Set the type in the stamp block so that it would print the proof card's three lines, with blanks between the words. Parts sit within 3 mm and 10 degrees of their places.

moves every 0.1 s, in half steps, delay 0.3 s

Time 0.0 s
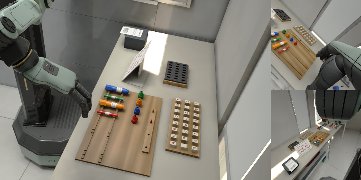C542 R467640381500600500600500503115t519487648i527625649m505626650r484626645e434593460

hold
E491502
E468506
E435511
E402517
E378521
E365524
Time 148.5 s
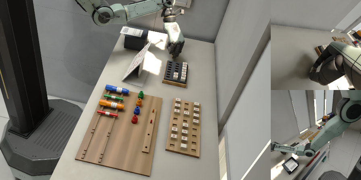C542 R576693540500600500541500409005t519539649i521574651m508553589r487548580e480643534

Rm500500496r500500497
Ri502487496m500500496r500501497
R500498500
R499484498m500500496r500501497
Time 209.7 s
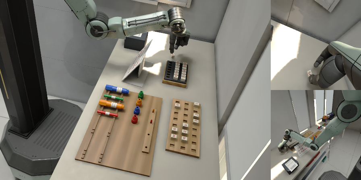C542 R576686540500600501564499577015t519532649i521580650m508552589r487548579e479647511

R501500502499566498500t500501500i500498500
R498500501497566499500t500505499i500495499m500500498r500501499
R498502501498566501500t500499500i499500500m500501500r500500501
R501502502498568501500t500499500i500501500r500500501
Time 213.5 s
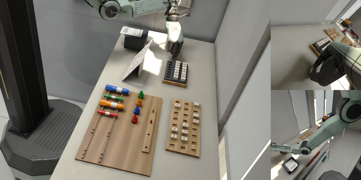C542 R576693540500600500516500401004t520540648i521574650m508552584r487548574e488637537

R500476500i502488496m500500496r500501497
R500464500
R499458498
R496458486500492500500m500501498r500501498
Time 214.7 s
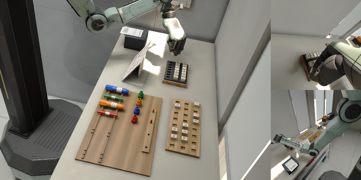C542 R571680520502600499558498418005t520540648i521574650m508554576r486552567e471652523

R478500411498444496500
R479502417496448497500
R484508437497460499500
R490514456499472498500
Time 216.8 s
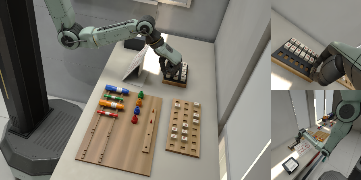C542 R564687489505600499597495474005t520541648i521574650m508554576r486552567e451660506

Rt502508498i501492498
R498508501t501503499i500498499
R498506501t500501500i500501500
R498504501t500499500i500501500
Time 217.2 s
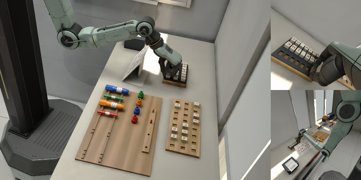C542 R564688489506600499596494474005t520540648i521574649m508554576r486552567e450660506

R498502501i500501500
R498500501t500499500i500501500
R498496501t500499500i500502500
R497478499
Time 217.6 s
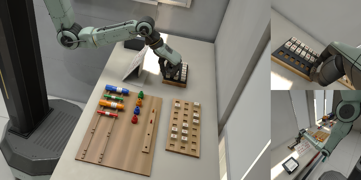C542 R564688489505600499597495474007t520539648i521575649m508554576r486552567e450661506

R501460493
R506460462t500498500m500499502r500499502
R512470426499498503500t500497500m500499507r500498506
R518484398500498504500r500499506
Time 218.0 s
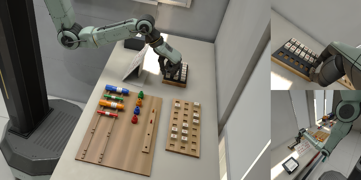C542 R563685489505600499597495474009t519538648i521578649m508554576r486552567e450661506

R521496384t500499500i499501500m499499511r501498510
R519500381502498504500
R518500383500498504500t501504499i500497499m500500505r500499504
R518510397t500501500i500501500m500501502r500500501
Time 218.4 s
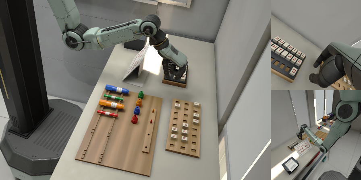C542 R566680471503600499597497475011t519535648i521578649m508553582r486550573e458658500

R515522415499500503500i500498501
R508534452t500502500i500499500
R502538486t501508498i501493498m500500496r500500497
R499528503t500499500i500499500m500500501r500499500
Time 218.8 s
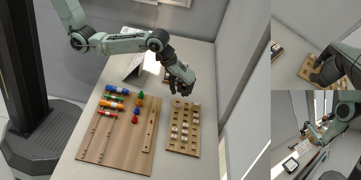C542 R570681447500600500597500476009t520537648i521578649m508552589r487549579e467652488

Rt500499500i500499500m500500501
Rt500503499i500496499m500500499r500500499
Rt500497501i500502501m500500501r500500501
Rt500501500i500499500m500499500r500501500
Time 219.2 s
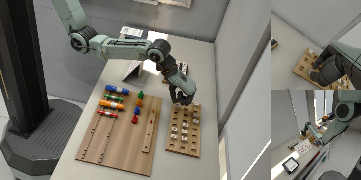C542 R571688443499600500597501477005t520540647i521575649m508552588r487548578e467651486

R499500503t499495501i499503501m500500502r500500502
R499502503t500497501
R499508503
R501514502
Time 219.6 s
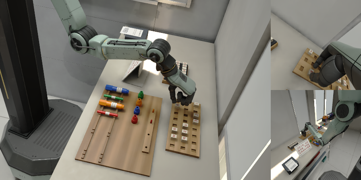C542 R571688443500600500597500476005t520539648i521574649m508552589r487549579e467651486

R500518500
R500516500t500502500
R500510500t500506500i501496500
R500504500
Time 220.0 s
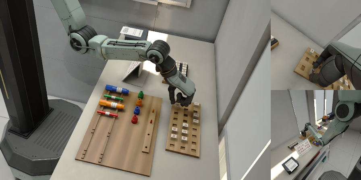C542 R571690444500600500597500476009t520536649i521576650m508552590r487548580e467651486

Rt500501500i500499500
Rt500505498i500497499m500500499r500500499
Rt501509497i501492497m500500496r500500497
Rt501513496i502488496r500500496
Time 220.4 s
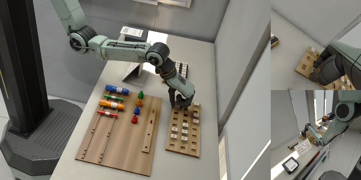C542 R571692444500600500597500476006t519539649i521575650m508552590r487548580e466651487

Rm500500496r500500496
R500496500m500500496r500500496
R500482500m500500496r500500497
R500468500m500500496r500500497
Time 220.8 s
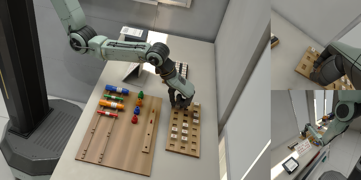C542 R571692444500600500597500476004t520540648i521574650m508553586r487548577e466652487

R500458504502498499500m500500496r500501497
R502454513502492499500
R504460540500476500500m500500497r500501497
R505474575500458500500t502512497m500500497r500501497
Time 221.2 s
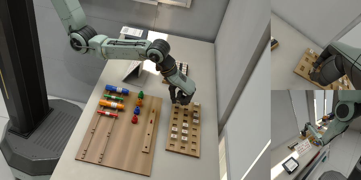C542 R571687444500600500597500477004t519540648i521574650m508553581r487548572e467651486

R506488597500444500500
R506496608500436500500m500501498r500502498
R506500612503436501500
R506502610503436501500
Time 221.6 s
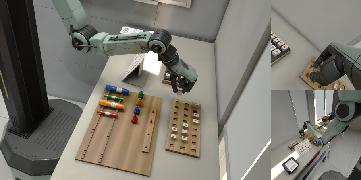C542 R571680456501600500600499500004t520540648i521574650m508553577r487550569e468651487

R507502609503434501500
R508500611503434501500
R508500611502436499500
R506500612502436499500
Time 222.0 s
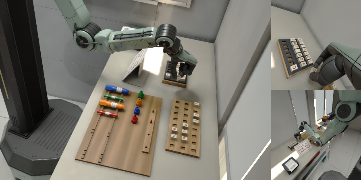C542 R573680483500600500585500552005t520540649i521574650m508554576r487552567e473649491

R506500612503434501500
R506500612503434501500
R506500612503436501500
R507502609503436501500
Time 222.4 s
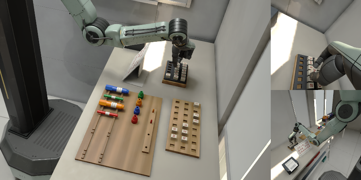C542 R574679504501600500556500583005t520540649i521574650m508554576r487552567e480646495

R507508605502438499500
R505516595502446499500
R503534563502464499500
R502548528502484499500
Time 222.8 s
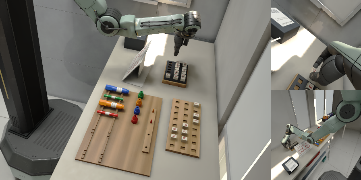C542 R576680528500600501509499600005t520540649i521574650m508554576r487552567e492637503

R501548506
R499538498
R499526498
R500518500
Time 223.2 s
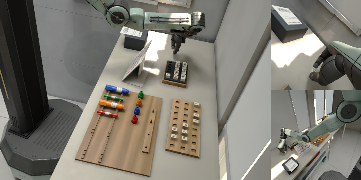C542 R577688540499600502486498599005t520540649i521574650m508554576r487552567e500629510

hold
hold
hold
Rt501509498i501492498
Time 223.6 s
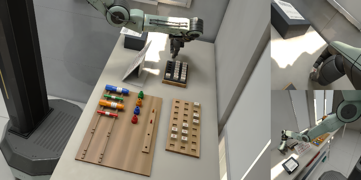C542 R577693540500600502487498599005t520540649i521574650m508554576r487552567e500629510

Rt500503499i500497499
Rt500499500i500501500
hold
Rt500499500
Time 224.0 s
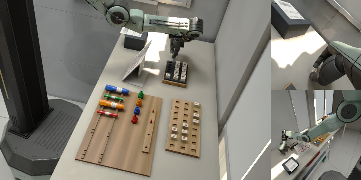C542 R577693540500600502487498599005t520540649i521574650m508554576r487552567e500629510

Rt500499500i500501500
Rt500497500i499503500
Rt500495500i499504500
Rm500499502r500499502
Rt500497500i500501500m500499507r500498506
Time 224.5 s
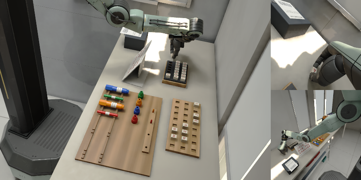C542 R577694540500600502487498599008t520538649i521576650m508554576r487552567e500629510

R500498500m500498509r500497508
Rt500499500m500500506r500498508
Rm500500503r500499506
Rm500500503r500500504
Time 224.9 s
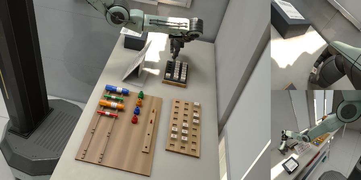C542 R577694540500600502487498599014t519533649i520580650m508553578r487551570e500629510

R500496500m500500503
R500488500
R500480500m500500503r500500501
R500474500
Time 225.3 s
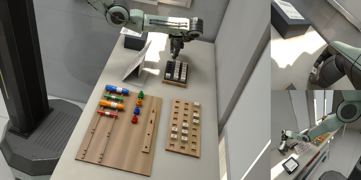C542 R577693540500600502487498599014t519533649i521580650m508552586r487548579e500629510

R500470500
R500476500500512500500
R498486501498526501500
R498494501499544503500
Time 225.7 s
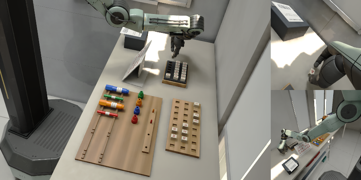C542 R577689540500600502487498599014t519533649i521580650m508552589r487549580e500629510

R500498500501560502500
R500500500500572500500
R498500501500576500500
R496500502500576500500
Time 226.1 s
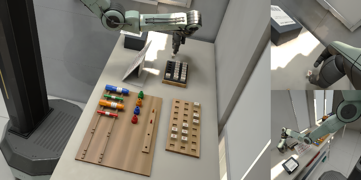C542 R577686540500600501506499600014t519533649i521580650m508552589r487549580e494635510

R499500503497574499500
R499500503497572499500t500502500i500499500
R501500502500570500500t500503500i500498500
R501502502500566500500t500501500i500501500
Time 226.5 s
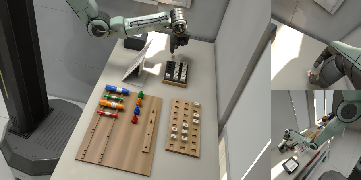C542 R576686540500600501559499581014t519533649i521580650m508552589r487549580e479647511

R499502503497566499500t500501500i500499500
R499500503497568499500t500499500
R501500502498566501500
R501502502498566501500
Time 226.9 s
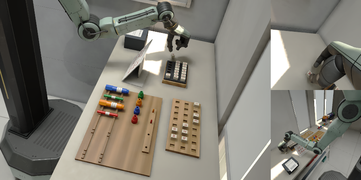C542 R577685540500600501592500539011t519535649i521579650m508552589r487549580e469653515

R499502503498568501500
R499502503498568501500
R501500502498570501500
R501500502498574501500
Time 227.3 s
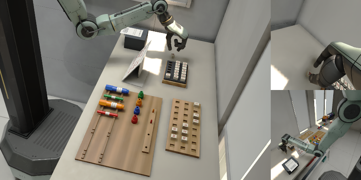C542 R577685541500600501599500489012t519534649i521578650m508552589r487549580e466654520

R499502503499578503500
R499502503499580503500
R501502502499578503500
R501504502499572503500
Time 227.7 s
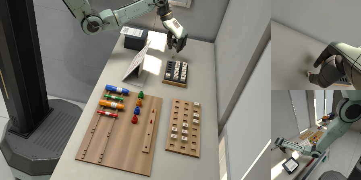C542 R576685541501600501579500439012t519534649i521578650m508552589r487549580e471651527

R498510501497556504500
R498516501499536503500
R500516500500518500500
R499508498500506500500
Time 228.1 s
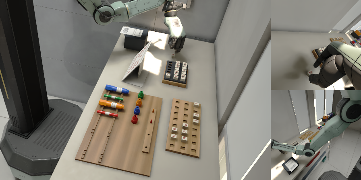C542 R576686541501600501532501405012t519534649i521578650m508552589r487549580e483641536

hold
hold
hold
R502500499
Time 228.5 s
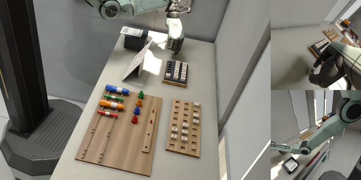C542 R576689541501600500515500401012t519534649i521578650m508552589r487549580e488636538

R501502497
R501508497
R499514498
R500516500
R500516500t500502500i500499500
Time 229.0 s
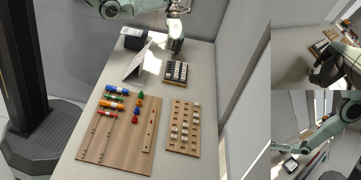C542 R576690541500600500515500401012t519534649i521578650m508552589r487549580e488636538

R500510500t500505500i500496500
hold
Rt500505500i500496500
Rt500504500i501495500
